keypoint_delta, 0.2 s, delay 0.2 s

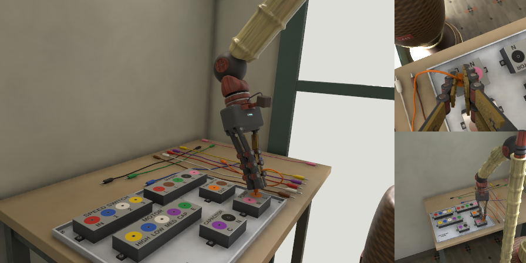R 154 247 621, 27 90 -35, -81 1 -59, 10. Camera 316, 1 22 98, 100 -6 0

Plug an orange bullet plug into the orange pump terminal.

R503510496493502497509502508
